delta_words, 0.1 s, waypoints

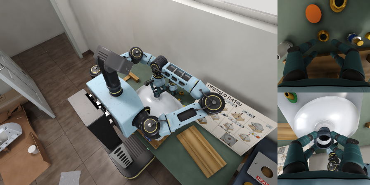R 67 716 530, 0 100 0, -49 0 87, 28, tips 20 -22 130, 19 23 131, -19 23 131, -19 -23 131. L 196 963 674, 0 100 0, 53 0 -85, 36, tips 19 26 131, 19 -26 131, -19 -26 131, -19 26 131. Base. Camera 1013, -6 81 58, 100 7 0

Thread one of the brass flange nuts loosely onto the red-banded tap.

R left 3 down 10 away 1 ccw 7 close 15t498525489i502459475m502459476r502540476 L down 33 away 2 ccw 1 close 2t500498500i500503500m500502500r500498500 B500500500
